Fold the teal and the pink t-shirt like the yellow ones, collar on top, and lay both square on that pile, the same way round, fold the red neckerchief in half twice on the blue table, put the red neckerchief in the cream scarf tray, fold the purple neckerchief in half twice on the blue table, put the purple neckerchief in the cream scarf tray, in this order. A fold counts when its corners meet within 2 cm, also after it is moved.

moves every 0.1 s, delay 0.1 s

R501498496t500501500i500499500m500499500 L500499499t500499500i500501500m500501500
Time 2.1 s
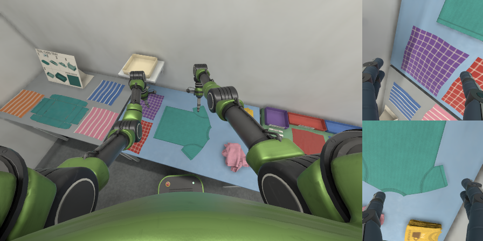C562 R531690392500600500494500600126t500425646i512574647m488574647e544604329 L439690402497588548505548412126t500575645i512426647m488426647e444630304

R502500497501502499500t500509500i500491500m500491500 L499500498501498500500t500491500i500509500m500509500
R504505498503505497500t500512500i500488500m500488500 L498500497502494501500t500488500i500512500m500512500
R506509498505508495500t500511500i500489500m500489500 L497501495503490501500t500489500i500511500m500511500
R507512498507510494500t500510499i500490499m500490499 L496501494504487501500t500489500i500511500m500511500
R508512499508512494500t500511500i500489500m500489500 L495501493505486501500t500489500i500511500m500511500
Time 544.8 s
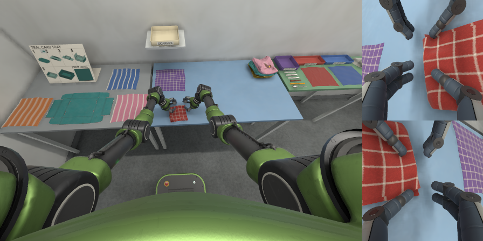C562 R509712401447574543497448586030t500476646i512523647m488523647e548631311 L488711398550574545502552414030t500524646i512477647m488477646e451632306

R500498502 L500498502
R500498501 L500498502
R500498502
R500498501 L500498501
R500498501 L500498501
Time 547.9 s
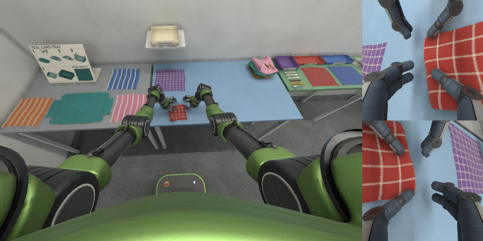C562 R509711404447571546497444583030t500476646i512523647m488523647e548629313 L488711400550574546502552414030t500524646i512477647m488477646e452628309

R500498500503500500500
R500498500503500500500
hold
R500499499
hold
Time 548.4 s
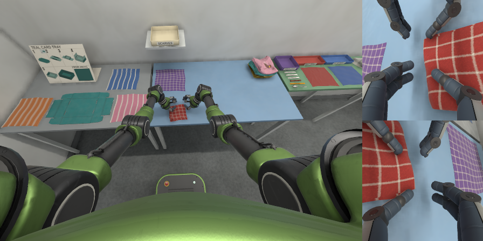C562 R509711405447570549497441581030t500476646i512523647m488523647e548631311 L488711400550574546502552414030t500524646i512477647m488477646e452628309

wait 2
R500497499 L500497499
R500496499 L500496499
R500495499 L500495499
R500494499 L500494499
R500493499 L500494498
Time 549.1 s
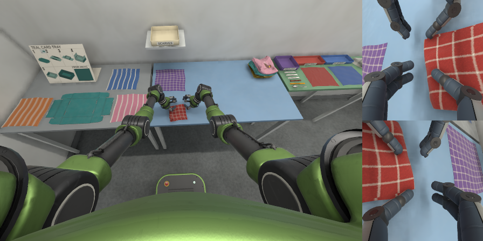C562 R509710405447569549497441581030t500476646i512523647m488523647e548631311 L488710400550574546502552414030t500524646i512477647m488477646e452628309

R500492499 L500493498
R500492498 L500493498
R500492498 L500492499
R500491497 L500492497
R500490495 L500491495
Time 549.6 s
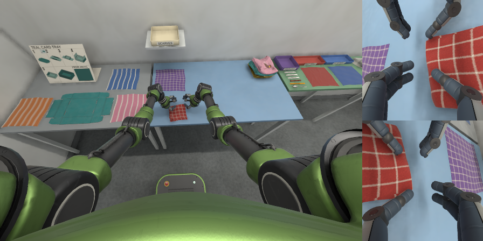C562 R509708405447570549497441581030t500476646i512523647m488523647e548632310 L488708400550574546502552414030t500524646i512477647m488477646e452629308

R500490491 L500491493
R500491487 L500491490
R500493485 L500493488
R501495483 L500494487
R501497483 L500497487501500500500
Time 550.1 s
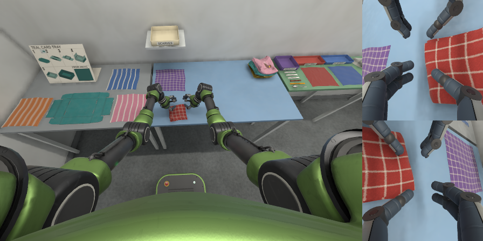C562 R509705402447570549497441581030t500476646i512523647m488523647e548636305 L488705397550574545502552414030t500524646i512477647m488477646e451633304

R501498482499500500500 L500498487502500500500
R501499482 L500499487503500500500
R500499482498500500500 L500499486
R500499481 L500498487503500500500
R500499482 L500499487
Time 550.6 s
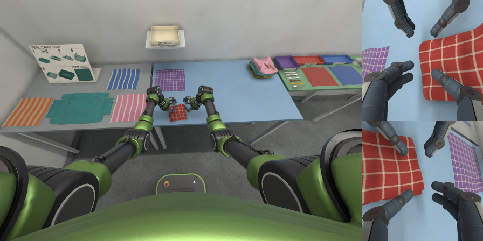C562 R510705395447570548497442582030t500476646i512523647m488523647e549641298 L488705393550573547502554416030t500524646i512477647m488477646e451639297

R501499482499500500500 L500499488502500500500
R501499485499500500500 L500499489502500499500
R501499489
L499499495
R500500496
